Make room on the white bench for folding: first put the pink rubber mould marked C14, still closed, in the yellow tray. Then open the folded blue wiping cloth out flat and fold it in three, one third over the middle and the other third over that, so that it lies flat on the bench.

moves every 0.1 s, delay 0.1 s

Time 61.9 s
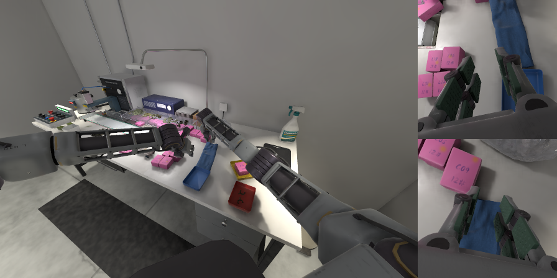C535 R501635445516588544594500466038e548592337 L468615386511578561599498485038e392547288

R506514504503510498500 L462487472488494502512
R505517503503506498500 L464487473489494502500
R501516502503502499500 L466487475490494502506e480486478
R500515501 L473490481491495502500e485488482
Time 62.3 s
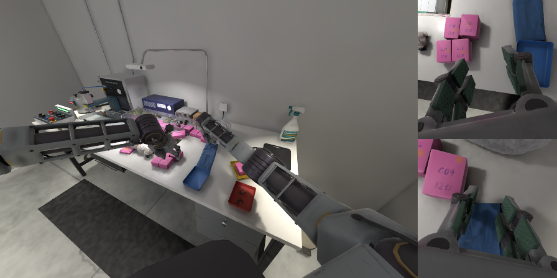C535 R504641446524586545589500454041e544592337 L452608373504587549600499494058e381542278

R500513501501500499500 L481494487493497501500e490493488
R500509501 L490498494496498501500
R500503501501499500500
R500495501
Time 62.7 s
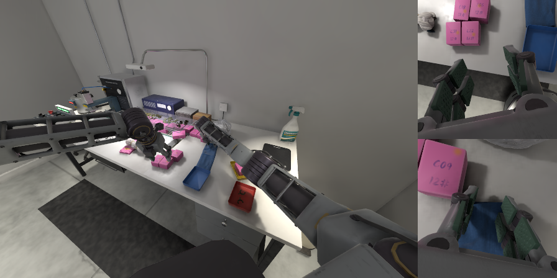C535 R503645446524585547589500454041e544594336 L445606368501591542600500498060e377538273

R500489500
R499482499
R499480498
R499480498e506494504
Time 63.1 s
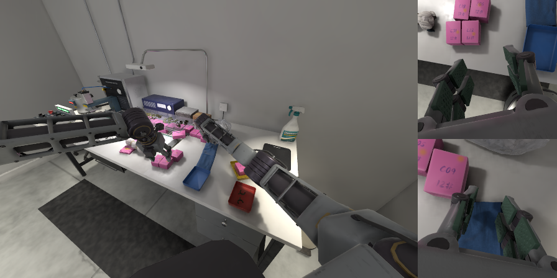C535 R503638445524585548589500455041e546594336 L445606368501591542600500498060e377538273

R499484499e506494503
R500491500
hold
hold
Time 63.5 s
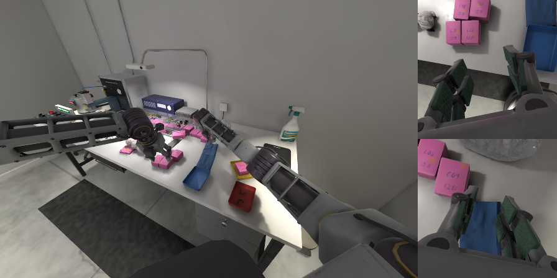C535 R503632444524585548589500455041e548592337 L445606368501591542600500498060e377538273

hold
R504494499
R510486495
R519478490499499500500
R528474487498498500506
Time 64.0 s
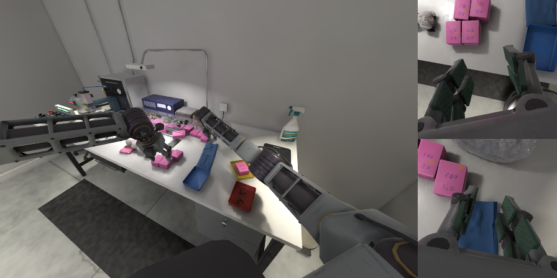C535 R505629443524585548589500455041e552593337 L445606368501591542600500498060e377538273

R536474487497496501500
R542479488496494501510
R545484489495493501500
R547488489494492501505
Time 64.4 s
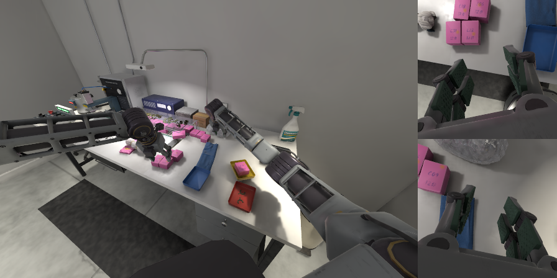C535 R519617437520586547592500461052e568595336 L445606368501591542600500498060e377538273

R548489490495491501500e543497491
R549489490495491501505
R549489490495491501500
R547489491495491501505
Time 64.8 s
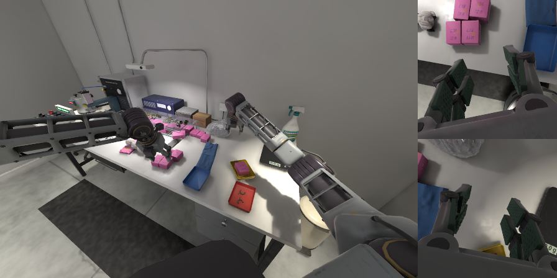C535 R539611432513589543596499473063e587595331 L445606368501591542600500498060e377538273

R546490491496492501500
R543490491496492502500
R534493493497494501503
R524495496498496501500
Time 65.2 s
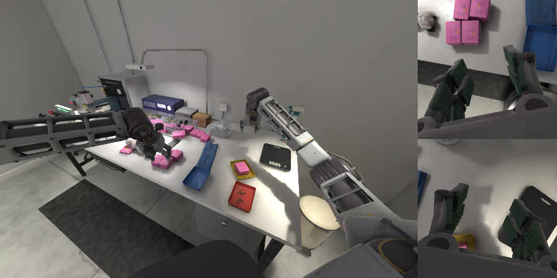C535 R559606427506592539599500485068e601593325 L445606368501591542600500498060e376538273

R512499499498498500500
R504500501499499500500
hold
hold
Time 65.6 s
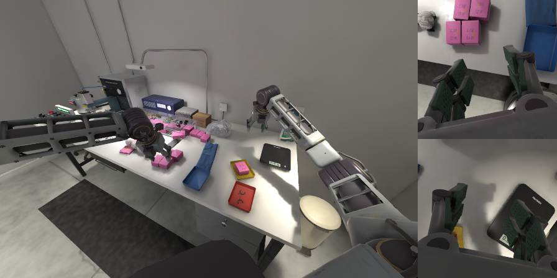C535 R565604426504593537599500490071e605591323 L445606368501591542600500498060e376538273

hold
hold
hold
hold
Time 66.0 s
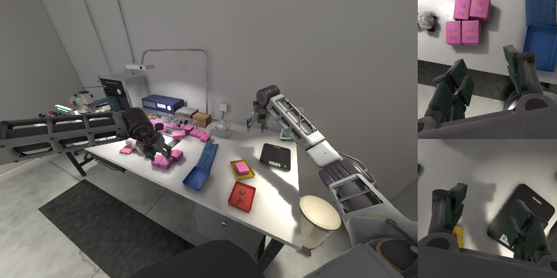C535 R565604426504593537599500490071e605592323 L445606368501591542600500498060e376538273

hold
hold
hold
hold
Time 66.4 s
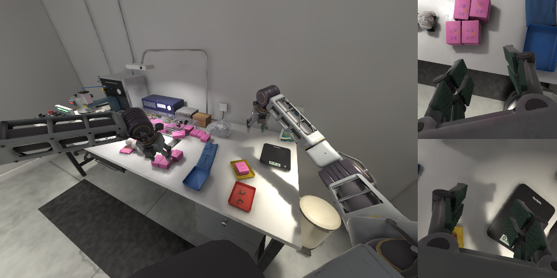C535 R565604426504593537599500490071e605592323 L445606368501591542600500498060e376538273

done
